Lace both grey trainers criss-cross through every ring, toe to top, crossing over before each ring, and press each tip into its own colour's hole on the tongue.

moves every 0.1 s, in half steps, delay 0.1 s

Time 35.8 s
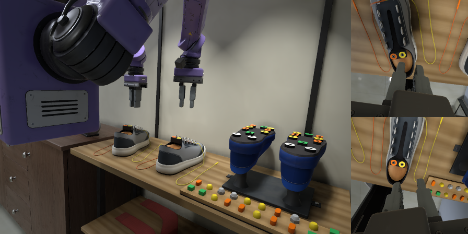C510 R511527437499600500600501498016e508436361 L458533479500600500564500423016e388436461

R591564514502358498500 L582526544500642500500e541590570
R581566516502356498500 L572530543500644498500
R570568517502356498500 L559538541500644498500
R560570521500356500500e554594512 L549546541500644498500
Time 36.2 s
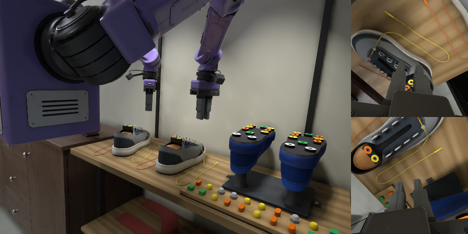C510 R525537439499600500573501569016e521450362 L470538486499600499491499400016e395450472

R550572522502356500500 L538558538502644498500
R544574521502356500500 L532568537502644498500
R540578522502356498500 L528580534502644498500e521596533
R536584523502356498500 L525588532500642500500e522602527
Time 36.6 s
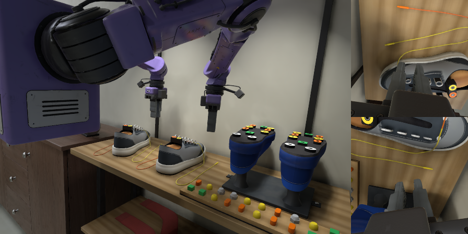C510 R532549443499600499503501600016e527465365 L476548492500600500423500436016e399464478

R530592524502362500500 L523598533500636500500e521602519
R526598522502374500500 L519606531500624500500e526604512
R521606519502396500500 L514612526500602498500
R515608516502420500500 L509612519502580498500
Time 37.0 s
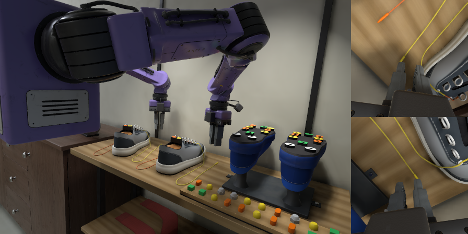C510 R537564446500600499437501578016e529478369 L479564497499600499400499500016e403480480

R508598513502444500500 L506600513502556498500
R504580512502462500500 L505582507502538498500
R501550508502478498500 L503552504502522498500
R499526504
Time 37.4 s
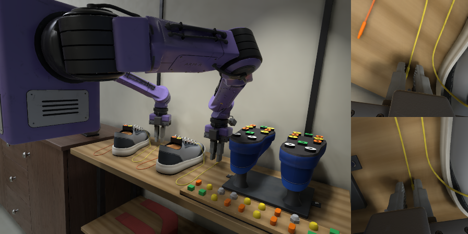C510 R539578448500600499419500559016e528487373 L480578499500600500403500526016e405490479

L500508500500504500500
hold
hold
hold
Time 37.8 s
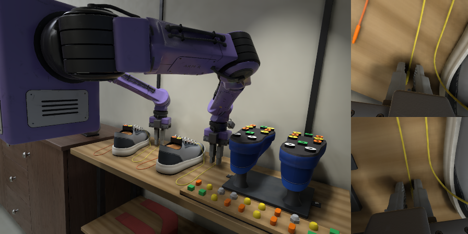C510 R538579448501600500418501558016e528488373 L480579499500600500404500528016e406491479

hold
R498504500 L500504500
R498510500 L500510500
R496514501e502516500 L500514498
R498516500e500516500 L500516498
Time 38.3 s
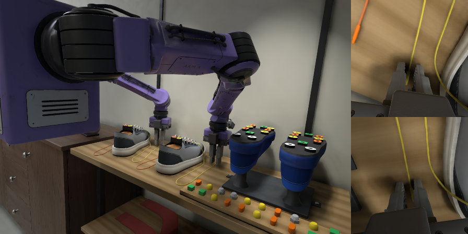C510 R538580448501600500418501558016e528488374 L480580499500600500404500527016e406492479

hold
R500506498500500500484 L500506500500500500484
hold
R498500500
